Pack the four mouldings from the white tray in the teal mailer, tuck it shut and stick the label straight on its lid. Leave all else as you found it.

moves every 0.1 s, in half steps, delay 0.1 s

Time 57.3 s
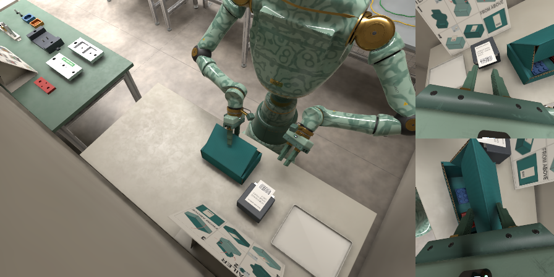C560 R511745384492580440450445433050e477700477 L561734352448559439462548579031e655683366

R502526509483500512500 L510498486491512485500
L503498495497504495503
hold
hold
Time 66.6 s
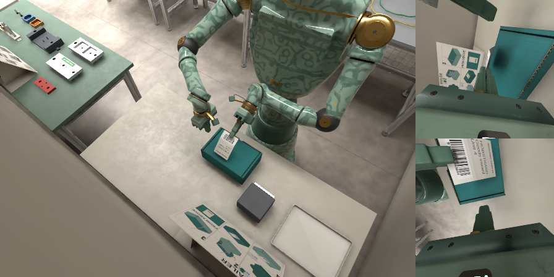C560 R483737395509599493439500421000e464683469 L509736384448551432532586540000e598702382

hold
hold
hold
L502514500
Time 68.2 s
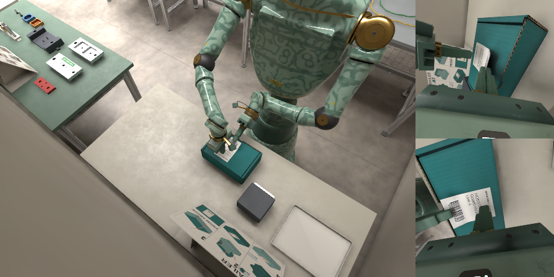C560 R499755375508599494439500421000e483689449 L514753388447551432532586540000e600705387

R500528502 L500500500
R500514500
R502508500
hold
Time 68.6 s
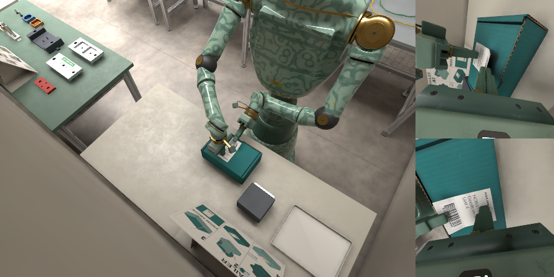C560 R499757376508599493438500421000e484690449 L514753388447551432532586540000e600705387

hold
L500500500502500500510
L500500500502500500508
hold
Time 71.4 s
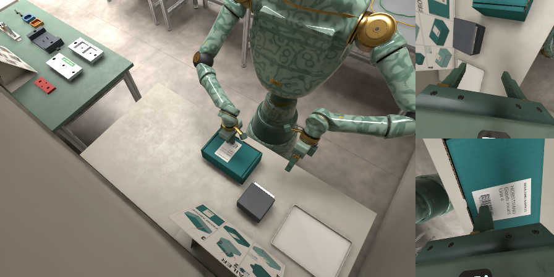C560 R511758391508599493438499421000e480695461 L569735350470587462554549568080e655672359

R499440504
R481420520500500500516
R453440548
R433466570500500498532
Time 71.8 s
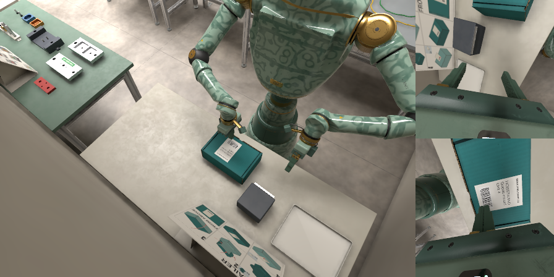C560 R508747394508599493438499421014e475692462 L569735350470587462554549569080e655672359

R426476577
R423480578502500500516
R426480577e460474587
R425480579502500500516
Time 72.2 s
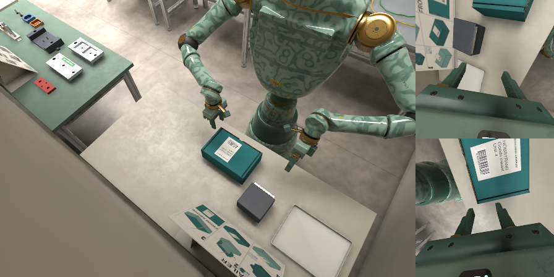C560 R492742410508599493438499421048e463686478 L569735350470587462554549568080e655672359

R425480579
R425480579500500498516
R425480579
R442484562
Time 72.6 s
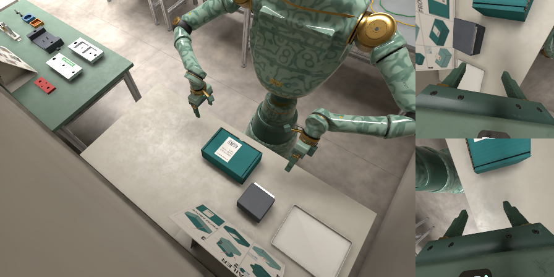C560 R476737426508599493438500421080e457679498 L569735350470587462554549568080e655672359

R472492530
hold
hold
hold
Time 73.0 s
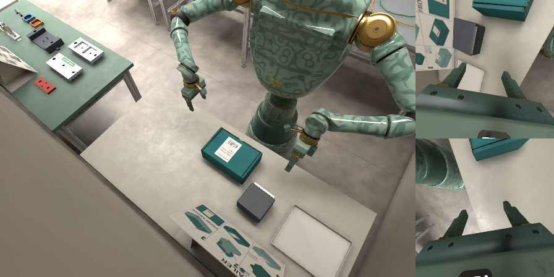C560 R471736432508599493438500421080e455673507 L569735350470587462554549569080e655672359

hold
hold
hold
hold
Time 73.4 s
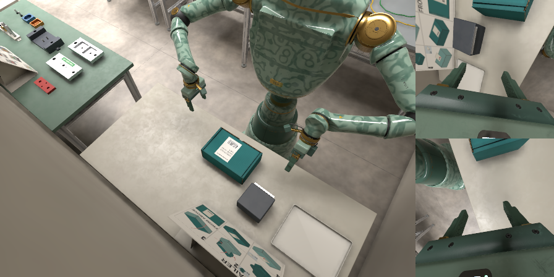C560 R471736432508599493438500421080e455673507 L569735350470587462554549568080e655672359

hold
hold
hold
hold
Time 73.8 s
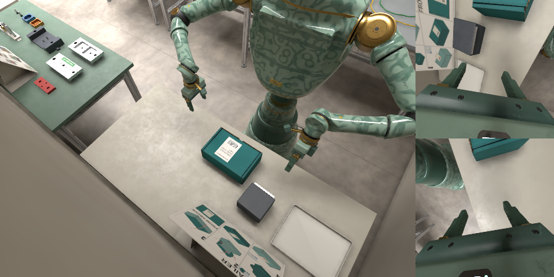C560 R471736432508599493438500421080e455673507 L569735350470587462554549568080e655672359

hold
hold
hold
hold
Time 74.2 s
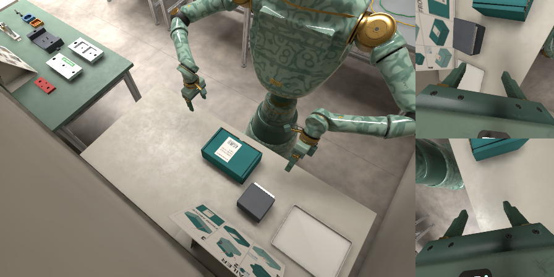C560 R471736432508599493438500421080e455673507 L569735350470587462554549568080e655672359

done
